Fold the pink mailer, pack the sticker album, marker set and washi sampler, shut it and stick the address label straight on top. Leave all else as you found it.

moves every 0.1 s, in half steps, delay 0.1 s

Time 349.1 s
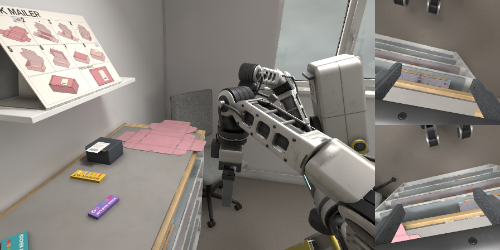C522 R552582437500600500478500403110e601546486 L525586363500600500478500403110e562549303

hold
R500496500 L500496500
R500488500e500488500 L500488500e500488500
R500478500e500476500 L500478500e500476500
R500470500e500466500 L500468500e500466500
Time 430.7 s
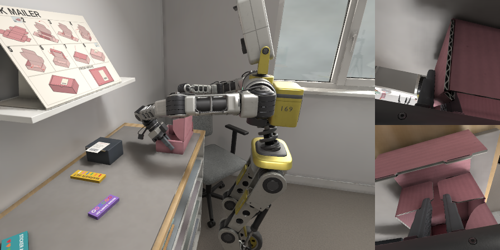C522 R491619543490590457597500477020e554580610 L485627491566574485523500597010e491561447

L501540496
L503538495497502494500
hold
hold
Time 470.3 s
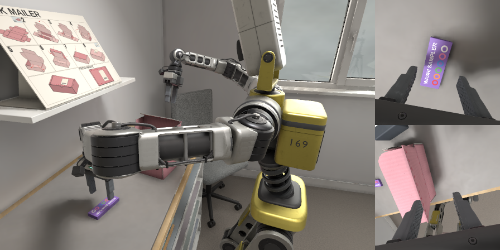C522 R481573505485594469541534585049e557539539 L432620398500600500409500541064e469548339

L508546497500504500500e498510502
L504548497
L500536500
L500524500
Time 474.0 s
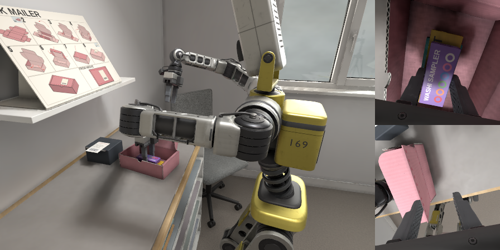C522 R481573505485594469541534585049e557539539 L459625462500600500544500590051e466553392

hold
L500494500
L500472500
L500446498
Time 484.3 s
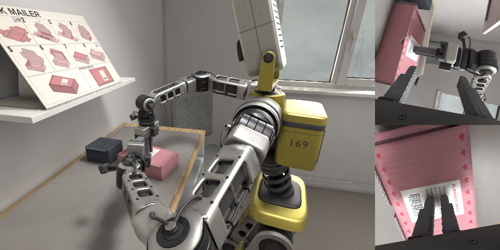C522 R460616463500600502543498590012e516547505 L460590423494517598508402518066e499570307

R498474498500500498500
R488472475
R479492455
R483516466
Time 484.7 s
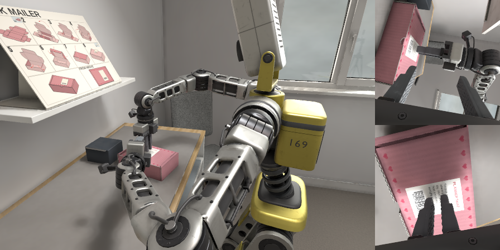C522 R458613460501600502543498590012e514546500 L460591423494517598508402517066e499570307

R494530489
R500530500
R500516498
R500488498
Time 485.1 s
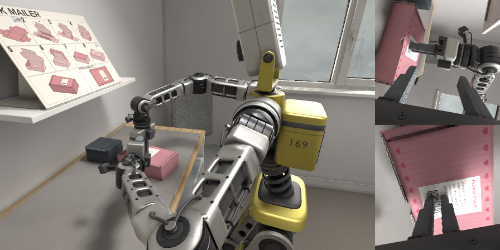C522 R457617457501600502543498590012e513548498 L460590423494517598508402517066e499570307

R500458502500500500540
R515434532500500500540
R531432562500500500540
R538438579498500500514
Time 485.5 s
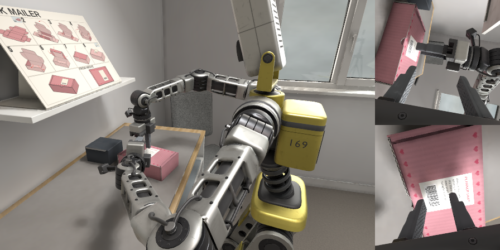C522 R459607461501600503543497590052e517541505 L460591423494517598508402517066e499570307

R539444583
R541454587
R543466587
R538476577e552484549
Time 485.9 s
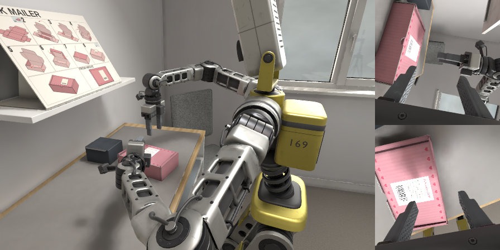C522 R468595480501600502543498590066e530536520 L460591423494517598508402517066e499570307

R527482559
R515492530
R505498509
hold
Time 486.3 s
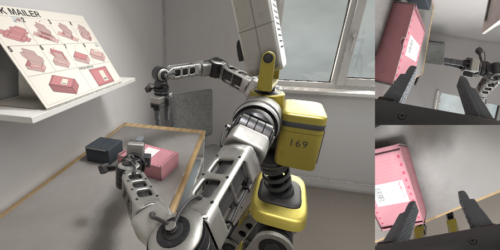C522 R473592490501600501543498590066e535535525 L460591423494517598508402517066e499570307

hold
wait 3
L502498500
hold
L500500500
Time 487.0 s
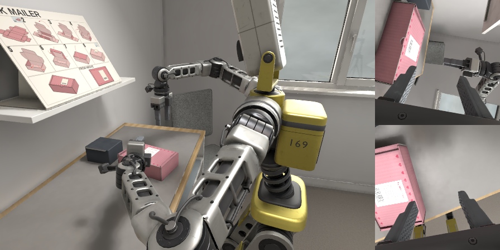C522 R473592490501600502543498590066e535535525 L460590423494517598508402517066e499570307

hold
hold
hold
hold
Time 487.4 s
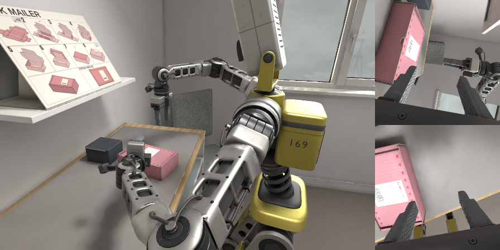C522 R473592490501600502543498590066e535535525 L460590423494517598508402517066e499570307

hold
hold
hold
hold
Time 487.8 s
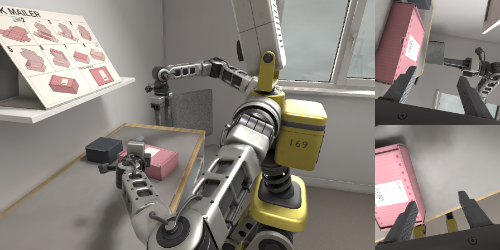C522 R473592490501600502543498590066e535535525 L460590423494517598508402517066e499570307

done
